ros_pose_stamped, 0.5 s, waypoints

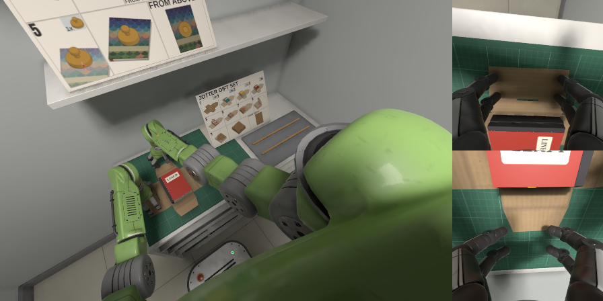R 663 -26 875, 13 8 -99, -6 100 8, 62, tips 18 -39 140, 18 38 140, -18 39 140, -18 -39 140. L 501 108 866, 0 0 -100, 100 6 0, 96, tips 18 56 147, 18 -56 146, -18 -56 146, -18 56 147. Base. Camera 93 -39 1647, 47 -31 -82, -55 -84 0
right_pose: {position: {x: 0.6626, y: -0.0259, z: 0.8752}, orientation: {x: -0.028, y: 0.997, z: 0.040, w: 0.066}}
right_gripper: {position: 0.0615}
right_thumb: {thumb_x: 0.0184, thumb_y: -0.0391, thumb_z: 0.1403}
right_index: {index_x: 0.0184, index_y: 0.0385, index_z: 0.1399}
right_middle: {middle_x: -0.0184, middle_y: 0.0387, middle_z: 0.1396}
right_ring: {ring_x: -0.0184, ring_y: -0.0387, ring_z: 0.1401}
left_pose: {position: {x: 0.5014, y: 0.1085, z: 0.8655}, orientation: {x: 0.686, y: 0.728, z: 0.000, w: 0.001}}
left_gripper: {position: 0.0961}
left_thumb: {thumb_x: 0.0184, thumb_y: 0.0560, thumb_z: 0.1465}
left_index: {index_x: 0.0184, index_y: -0.0561, index_z: 0.1464}
left_middle: {middle_x: -0.0184, middle_y: -0.0558, middle_z: 0.1465}
left_ring: {ring_x: -0.0184, ring_y: 0.0560, ring_z: 0.1465}
base: {forward: 0.0000, left: 0.0000, turn_left: 0.000}

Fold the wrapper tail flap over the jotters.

right_pose: {position: {x: 0.6635, y: -0.0174, z: 0.8611}, orientation: {x: -0.027, y: 0.997, z: 0.040, w: 0.067}}
right_gripper: {position: 0.0616}
right_index: {index_x: 0.0184, index_y: 0.0388, index_z: 0.1400}
right_middle: {middle_x: -0.0184, middle_y: 0.0390, middle_z: 0.1397}
right_ring: {ring_x: -0.0184, ring_y: -0.0383, ring_z: 0.1400}
left_pose: {position: {x: 0.4990, y: 0.1084, z: 0.8605}, orientation: {x: 0.685, y: 0.728, z: 0.000, w: 0.000}}
left_gripper: {position: 0.0942}
left_thumb: {thumb_x: 0.0184, thumb_y: 0.0561, thumb_z: 0.1463}
left_index: {index_x: 0.0184, index_y: -0.0547, index_z: 0.1470}
left_middle: {middle_x: -0.0184, middle_y: -0.0576, middle_z: 0.1465}
left_ring: {ring_x: -0.0184, ring_y: 0.0549, ring_z: 0.1469}
